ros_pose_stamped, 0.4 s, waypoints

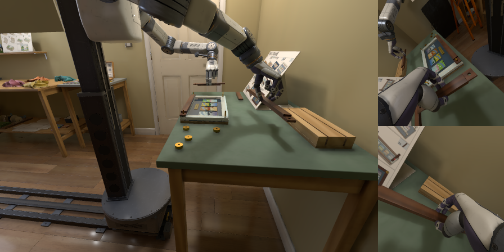R 626 -268 907, 0 0 -100, 97 -23 0, 21, tips 14 32 123, 25 66 127, 6 71 123, -10 41 57, -22 41 52. L 494 213 893, 1 1 -100, 22 98 1, 21, tips 15 -29 124, 24 -65 126, 6 -65 125, -11 -43 56, -22 -42 51. Base. Camera 299 -889 1078, 5 92 -40, 100 -6 -3
right_pose: {position: {x: 0.6260, y: -0.2682, z: 0.9074}, orientation: {x: 0.783, y: 0.621, z: 0.000, w: 0.002}}
right_gripper: {position: 0.0210}
right_thumb: {thumb_x: 0.0141, thumb_y: 0.0322, thumb_z: 0.1231}
right_index: {index_x: 0.0253, index_y: 0.0656, index_z: 0.1266}
right_middle: {middle_x: 0.0056, middle_y: 0.0710, middle_z: 0.1229}
right_ring: {ring_x: -0.0099, ring_y: 0.0415, ring_z: 0.0569}
right_little: {little_x: -0.0216, little_y: 0.0405, little_z: 0.0518}
left_pose: {position: {x: 0.4941, y: 0.2128, z: 0.8929}, orientation: {x: 0.110, y: 0.994, z: 0.003, w: 0.003}}
left_gripper: {position: 0.0210}
left_thumb: {thumb_x: 0.0154, thumb_y: -0.0286, thumb_z: 0.1239}
left_index: {index_x: 0.0237, index_y: -0.0646, index_z: 0.1256}
left_middle: {middle_x: 0.0060, middle_y: -0.0645, middle_z: 0.1251}
left_ring: {ring_x: -0.0105, ring_y: -0.0427, ring_z: 0.0562}
left_little: {little_x: -0.0219, little_y: -0.0418, little_z: 0.0509}
base: {forward: 0.0000, left: 0.0000, turn_left: 0.000}

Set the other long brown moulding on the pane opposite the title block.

right_pose: {position: {x: 0.5755, y: -0.1767, z: 0.9050}, orientation: {x: 0.782, y: 0.623, z: 0.000, w: 0.001}}
right_gripper: {position: 0.0064}
right_thumb: {thumb_x: 0.0202, thumb_y: 0.0513, thumb_z: 0.1171}
right_index: {index_x: 0.0213, index_y: 0.0446, index_z: 0.1196}
right_middle: {middle_x: 0.0054, middle_y: 0.0714, middle_z: 0.1229}
right_ring: {ring_x: -0.0099, ring_y: 0.0419, ring_z: 0.0563}
right_little: {little_x: -0.0214, little_y: 0.0409, little_z: 0.0515}
left_pose: {position: {x: 0.4941, y: 0.2131, z: 0.8932}, orientation: {x: 0.110, y: 0.994, z: 0.003, w: 0.004}}
left_gripper: {position: 0.0058}
left_thumb: {thumb_x: 0.0167, thumb_y: -0.0445, thumb_z: 0.1190}
left_index: {index_x: 0.0226, index_y: -0.0561, index_z: 0.1233}
left_middle: {middle_x: 0.0061, middle_y: -0.0569, middle_z: 0.1222}
left_ring: {ring_x: -0.0108, ring_y: -0.0430, ring_z: 0.0561}
left_little: {little_x: -0.0214, little_y: -0.0416, little_z: 0.0514}
